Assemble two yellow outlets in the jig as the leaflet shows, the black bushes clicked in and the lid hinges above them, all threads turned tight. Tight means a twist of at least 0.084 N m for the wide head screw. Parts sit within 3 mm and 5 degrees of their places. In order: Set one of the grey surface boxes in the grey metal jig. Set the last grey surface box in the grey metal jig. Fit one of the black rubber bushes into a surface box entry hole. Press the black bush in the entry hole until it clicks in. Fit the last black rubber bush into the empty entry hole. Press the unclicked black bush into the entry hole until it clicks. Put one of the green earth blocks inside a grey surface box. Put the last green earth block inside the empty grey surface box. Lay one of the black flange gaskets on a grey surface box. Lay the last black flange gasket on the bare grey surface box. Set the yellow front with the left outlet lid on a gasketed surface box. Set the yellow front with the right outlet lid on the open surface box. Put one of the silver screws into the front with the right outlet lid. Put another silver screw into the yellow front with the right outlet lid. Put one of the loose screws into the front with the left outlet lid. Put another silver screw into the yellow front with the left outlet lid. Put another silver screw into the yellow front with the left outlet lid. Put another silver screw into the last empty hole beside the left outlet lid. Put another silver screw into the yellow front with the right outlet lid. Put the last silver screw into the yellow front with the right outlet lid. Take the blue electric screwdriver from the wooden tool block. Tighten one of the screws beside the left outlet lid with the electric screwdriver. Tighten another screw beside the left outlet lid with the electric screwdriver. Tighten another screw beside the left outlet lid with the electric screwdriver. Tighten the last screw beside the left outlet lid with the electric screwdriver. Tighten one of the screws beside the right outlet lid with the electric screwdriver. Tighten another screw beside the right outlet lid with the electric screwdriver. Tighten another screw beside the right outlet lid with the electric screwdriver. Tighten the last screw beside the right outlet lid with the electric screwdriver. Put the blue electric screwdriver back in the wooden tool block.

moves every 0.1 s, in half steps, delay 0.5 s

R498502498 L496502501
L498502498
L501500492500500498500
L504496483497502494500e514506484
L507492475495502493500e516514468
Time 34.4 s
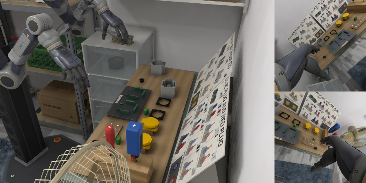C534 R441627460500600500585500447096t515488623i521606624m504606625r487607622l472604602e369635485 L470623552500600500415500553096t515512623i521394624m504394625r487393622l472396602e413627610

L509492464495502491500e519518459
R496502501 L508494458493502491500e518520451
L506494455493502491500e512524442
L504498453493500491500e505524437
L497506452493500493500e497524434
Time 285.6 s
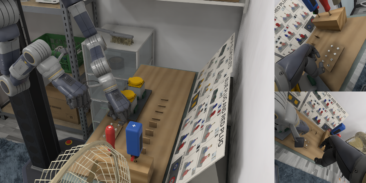C534 R448641437500600500594500467026t515518624i515575625m506543574r490541566l479539560e374639477 L480676456500600500434500575008t517470606i518436607m506456575r490460566l479461560e448631554

hold
L499502504
hold
hold
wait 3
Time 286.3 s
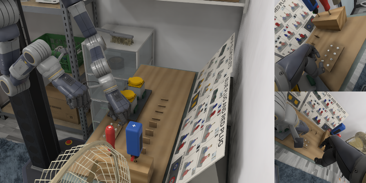C534 R448641437500600500594500467026t515518624i515575625m506543574r490541566l479539560e374639477 L480676456500600500434500575008t517470606i518436607m506456575r490460566l479461560e447632554

L503508501492502509500
L506516500487502517500
L506520500489500512500
L500520500
L499514503
hold
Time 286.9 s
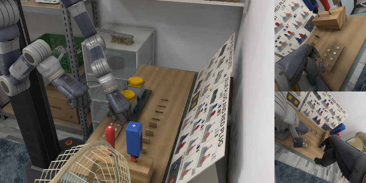C534 R448641437500600500594500467026t515518624i515575625m506543574r490541566l479539560e374639477 L480677456497600498434500575008t517470606i518436607m506456575r490460566l479461560e447632555

hold
L498502501
Lt500496500i500504500
Lt500495500
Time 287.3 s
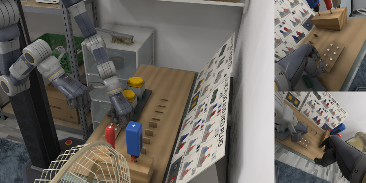C534 R448641437500600500594500467026t515518624i515575625m506543574r490541566l479539560e374639477 L480680456492599493434500575008t517470606i518436607m506456575r490460566l479461560e447632556

Li500505500
Li500505500
Lt500499500i500505500
Lt500499500i500505500
Lt500498500i500505500
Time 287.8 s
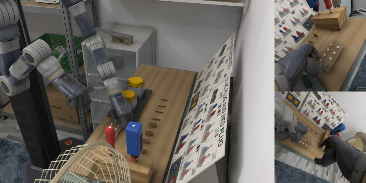C534 R448641437500600500594500467026t515518624i515575625m506543574r490541566l479539560e374639477 L480680456492599493434500575004t517467606i518439608m506457575r490460566l479461560e447632556

Lt500501499i500501499l500500499
Lm500500498r500500498l500500498
Lt500499499i500502499m500500497r500500497
Ll500500498
